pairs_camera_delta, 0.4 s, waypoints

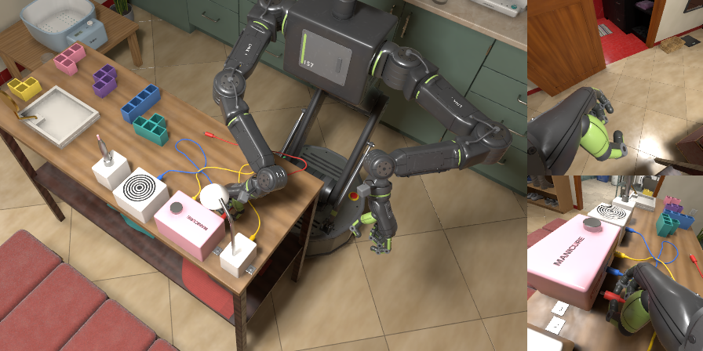R -115 122 1416, -23 81 54, -81 -47 35, 2, tips 18 34 107, 19 58 108, 7 44 64, -10 43 57, -21 42 52. L 261 180 1247, -46 68 57, -71 -66 22, 21, tips 17 -22 106, 17 -72 107, 7 -43 75, -10 -40 66, -22 -39 59. Base. Camera 1277, 3 -56 -83

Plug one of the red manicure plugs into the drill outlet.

R: position x=-4 y=+5 z=-3 rotation rx=-0.2 ry=-0.1 rz=+0.0 grip=-2 thumb thumb_x=+1 thumb_y=+4 thumb_z=-2 index index_x=+1 index_y=-4 index_z=-2 middle middle_x=+0 middle_y=+0 middle_z=+0 ring ring_x=+0 ring_y=+0 ring_z=-1 little little_x=+0 little_y=+0 little_z=+0 | L: position x=+0 y=+0 z=+0 grip=+1 thumb thumb_x=+0 thumb_y=+1 thumb_z=+1 index index_x=+0 index_y=-1 index_z=+0 middle middle_x=+0 middle_y=+0 middle_z=+0 ring ring_x=+0 ring_y=+0 ring_z=+0 little little_x=+1 little_y=+0 little_z=+0 | base forward=+0 left=+0 turn_left=+0.0
